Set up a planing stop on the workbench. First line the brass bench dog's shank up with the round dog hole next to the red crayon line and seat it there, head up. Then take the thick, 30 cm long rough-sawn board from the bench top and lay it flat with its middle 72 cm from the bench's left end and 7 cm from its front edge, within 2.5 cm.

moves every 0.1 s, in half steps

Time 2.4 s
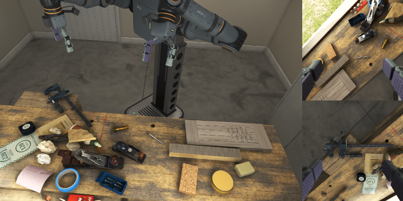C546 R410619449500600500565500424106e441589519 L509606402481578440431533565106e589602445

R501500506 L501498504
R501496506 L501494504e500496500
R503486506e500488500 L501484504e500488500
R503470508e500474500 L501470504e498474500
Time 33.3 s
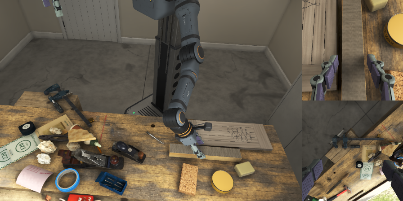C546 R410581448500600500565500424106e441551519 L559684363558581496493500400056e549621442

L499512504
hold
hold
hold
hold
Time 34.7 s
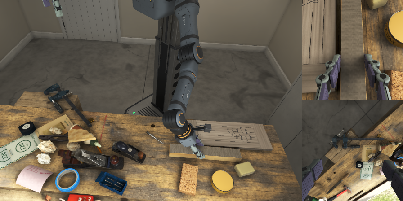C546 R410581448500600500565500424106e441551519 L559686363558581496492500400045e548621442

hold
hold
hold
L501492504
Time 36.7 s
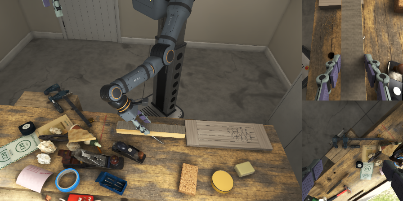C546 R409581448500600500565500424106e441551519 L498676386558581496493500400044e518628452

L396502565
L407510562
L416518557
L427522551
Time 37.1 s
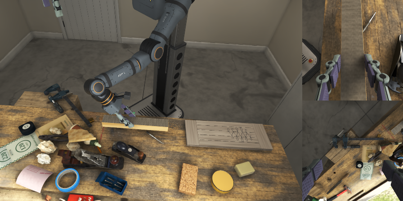C546 R409581448500600500565500424106e441551519 L482679396558581496493500400044e506625458

L437524544
L453520534
L468514526
L481508518
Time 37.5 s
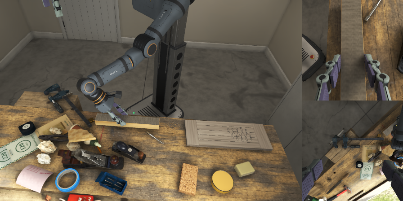C546 R409581448500600500565500424106e442551519 L473683401558581496493500400044e499621459

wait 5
L503494505
hold
hold
hold
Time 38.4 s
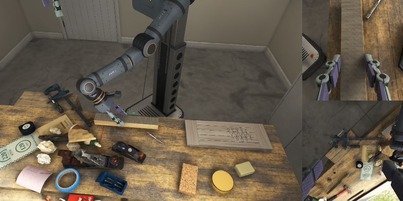C546 R409581448500600500565500424106e442551519 L473684402558581496493500400044e498621460

L503498505
L503502505
L503506505
L503508505
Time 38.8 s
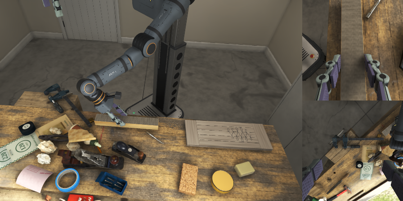C546 R409581448500600500565500424106e442551519 L473685402558581496493500400044e498620459

L501506504
L501504504
hold
L503500506
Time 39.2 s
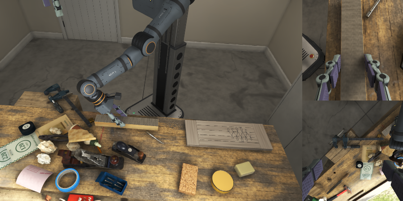C546 R410581449500600500565500424106e442551519 L473686402558581496493500400044e497619459

L501496504
hold
hold
L503496506
hold
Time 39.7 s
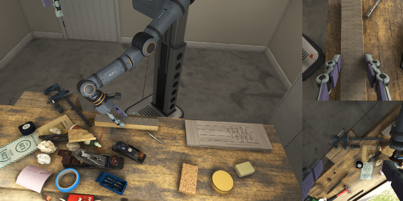C546 R410581449500600500565500424106e442551519 L473686402558581496493500400044e497619459

hold
L503496506500500500528
hold
hold
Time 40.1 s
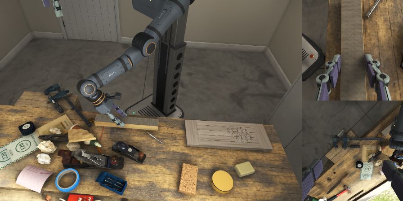C546 R409581448500600500565500424106e442551519 L473686402558581496492500400047e497620459

hold
hold
hold
hold
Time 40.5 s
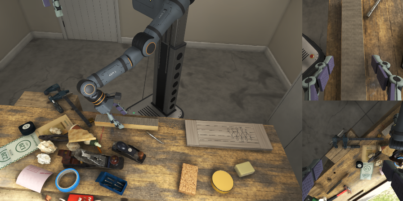C546 R409581448500600500565500424106e442551519 L473686402558581496492500400072e497620459

L503490505499500504500
L504482503499500508500
L505470505498502516500
L507460505495504524500
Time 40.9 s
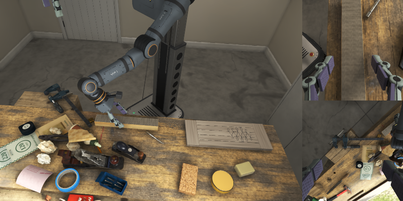C546 R409581448500600500565500424106e442551519 L473684402554584495492499400072e501624461

L511452510488510531500
L515448512481514536500
L518446519474518541500
L519446523472520545500
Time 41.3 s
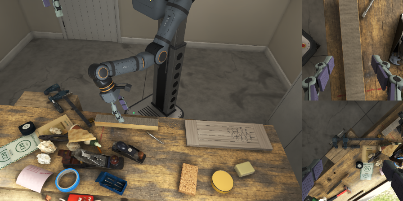C546 R410581449500600500565500424106e442551519 L475675403534592483486487402072e514637468

L522442529471522547500
L524440534473522549500
L525436536473520549500
L525436536475520549500
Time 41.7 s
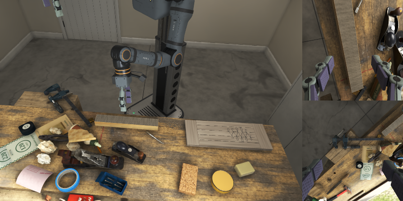C546 R410581449500600500565500424106e441551519 L479665408503593463481464409072e536646475

L524440534478518545500
L520450533482516540500
L512462528488514531500
L507476521493510521500
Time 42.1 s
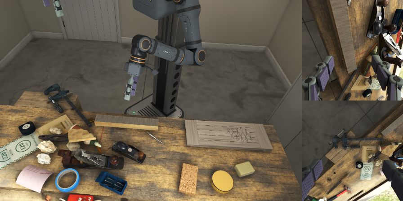C546 R410581449500600500565500424106e441551519 L483656414477585453482448416072e564640470

L502486512
hold
hold
hold
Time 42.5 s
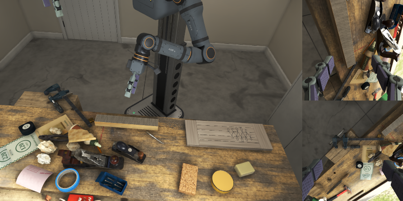C546 R409581449500600500565500424106e441551519 L483654415472583452483447417072e571636467

hold
hold
hold
L500500502
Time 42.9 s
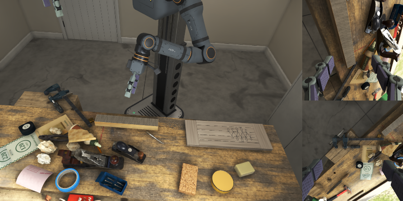C546 R410581449500600500565500424106e441551519 L483654415472583452483447417072e571635467

hold
hold
L502498502
hold
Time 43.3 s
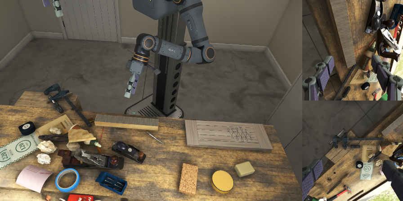C546 R410581449500600500565500424106e441551519 L483655415472583452483447417072e571636467

hold
hold
hold
hold
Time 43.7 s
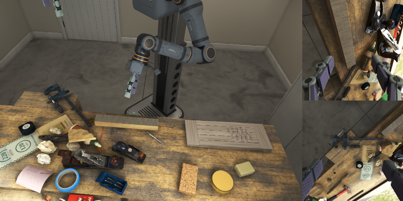C546 R410581449500600500565500424106e441551519 L483655415472583452483447417072e571636467

hold
hold
hold
hold
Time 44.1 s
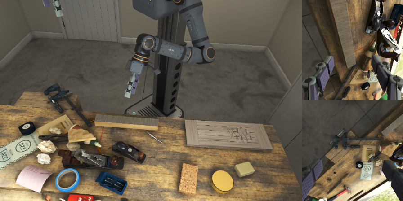C546 R410581449500600500565500424106e441551519 L483655415472583452483447417072e571636467

done
